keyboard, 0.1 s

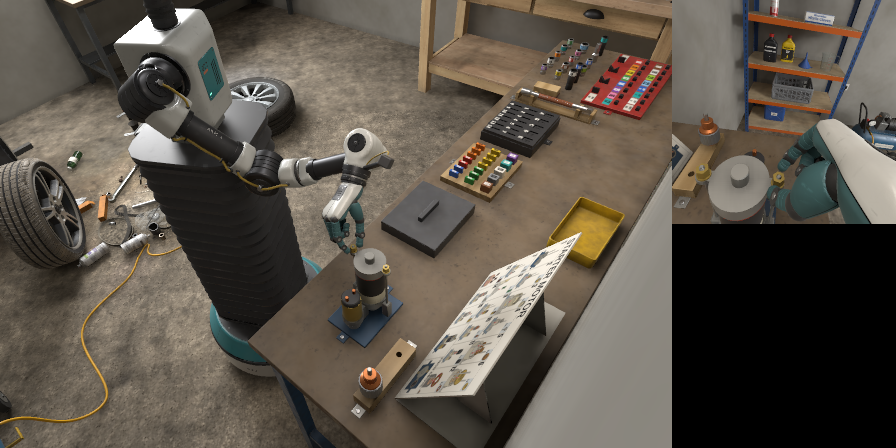R -38 768 643, 20 86 -47, -81 -12 -57, 9, tips 15 30 125, 15 64 125, 6 44 74, -10 41 66, -21 39 59. Base. Camera 970, -7 73 68, 100 10 0

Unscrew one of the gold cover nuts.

> x6 thumb -1 6 -1 index 0 -5 0
